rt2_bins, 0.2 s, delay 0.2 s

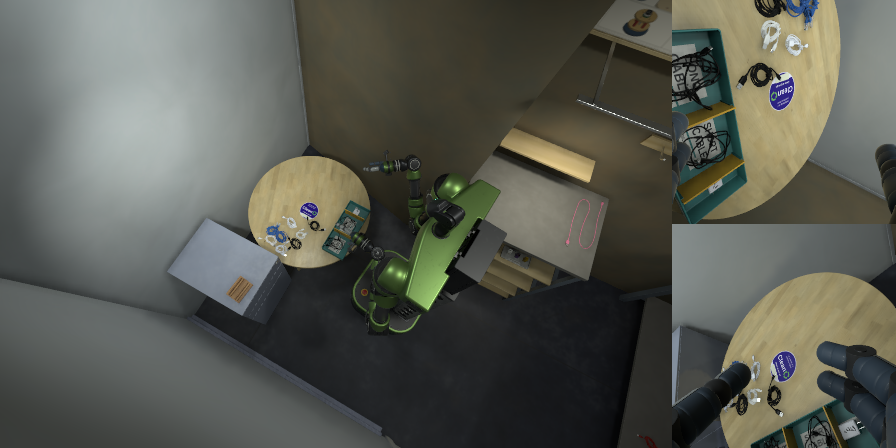R 494 -302 433, 79 21 -57, -16 -84 -52, 46, tips 0 -32 146, 12 31 146, -12 31 147. L 409 37 280, 76 -6 -65, 64 -5 76, 126, tips 0 75 146, 12 -74 147, -12 -74 147. Base. Camera 111 561 1984, 20 -30 -93, -81 -59 1

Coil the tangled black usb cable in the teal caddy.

1 128 128 128 128 128 128 163 128 128 128 128 128 128 128 128 128 128 128 128 128 128 128 0 128 128 128 128 128 128 128 128 128 128 128 128
